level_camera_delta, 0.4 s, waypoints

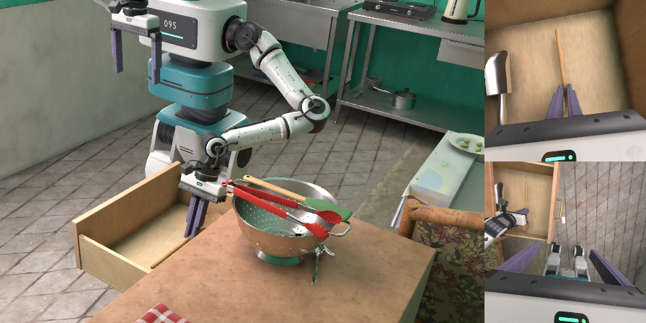R -260 480 1365, 0 100 0, -84 0 54, 128. L -80 855 1141, -18 94 -28, -84 0 55, 10. Camera 1597, 3 47 88, 100 -7 0

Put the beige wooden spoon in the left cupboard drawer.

R500500500 L500516500500500500491
